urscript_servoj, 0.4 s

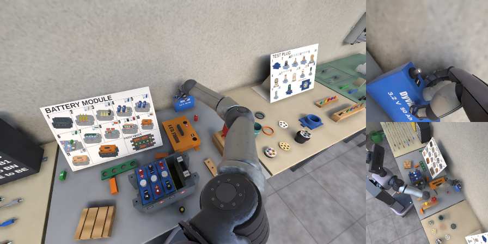R joints 58 71 116 61 -126 -39 24, 556 -578 95, 8 -26 -96, 90 -40 18, 43, tips 13 12 105, 20 67 105, 6 68 105, -8 34 56. Torso joints 823. Base. Head -48 49. Camera 100 -60 643, 44 -49 -75, -75 -66 0
servoj([1.0145, 1.2411, 2.0309, 1.0590, -2.1955, -0.6855, 0.4264])
rq_move(118)
set_thumb([0.013, 0.012, 0.105])
set_index([0.020, 0.067, 0.105])
set_middle([0.006, 0.068, 0.105])
set_ring([-0.008, 0.034, 0.056])
set_torso([0.823])
set_base([0.000, 0.000, 0.0000])
set_head([-0.8445, 0.8466])

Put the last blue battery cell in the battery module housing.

servoj([1.0173, 1.2331, 2.0284, 1.0458, -2.1856, -0.6913, 0.4153])
rq_move(147)
set_thumb([0.013, 0.017, 0.105])
set_index([0.020, 0.062, 0.105])
set_middle([0.006, 0.064, 0.106])
set_ring([-0.008, 0.034, 0.055])
set_head([-0.8421, 0.8453])
